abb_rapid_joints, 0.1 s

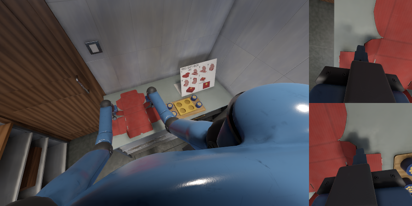R joints -4 23 65 -1 -75 4, 620 -183 65, 23 -1 -97, 0 -100 1, 0. L joints -7 23 65 -3 -75 7, 619 162 65, 23 2 -97, 0 -100 -2, 0. Torso joints 785. Base. Camera 94 -25 897, 51 -19 -84, -35 -94 0
T_ROB_R: MoveAbsJ [-4.1,22.8,65.4,-1.5,-75.1,4.1], vmax, fine, tool0;
T_ROB_R: g_MoveTo 0.0;
T_ROB_L: MoveAbsJ [-6.7,23.2,64.7,-2.6,-75.0,7.3], vmax, fine, tool0;
T_ROB_L: g_MoveTo 0.0;
Set_torso [784.9];
Set_base [0.0,0.0,0.0];

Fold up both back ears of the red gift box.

T_ROB_R: MoveAbsJ [-1.7,23.1,61.9,-0.3,-72.0,1.6], vmax, fine, tool0;
T_ROB_L: MoveAbsJ [-4.4,23.2,61.9,-1.5,-72.2,4.9], vmax, fine, tool0;
T_ROB_L: g_MoveTo 0.3;
Set_base [0.0,-0.1,0.0];
